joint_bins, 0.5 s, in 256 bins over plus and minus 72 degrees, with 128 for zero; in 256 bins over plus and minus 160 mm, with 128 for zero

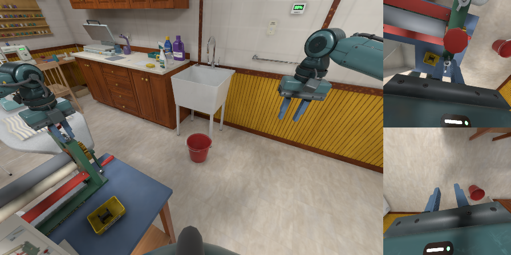R joints 105 51 -94 81 99 -99 46, 518 -320 353, 0 1 -100, 27 96 1, 34. L joints 104 63 -104 81 -83 89 78, 499 423 285, 0 0 -100, 87 -50 1, 17. Torso joints 498. Base. Camera 115 -1 624, 79 -1 -62, -1 -100 0

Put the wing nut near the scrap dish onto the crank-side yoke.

128 128 128 128 128 128 128 78 128 128 128 128 128 128 128 74 128 128 128 128
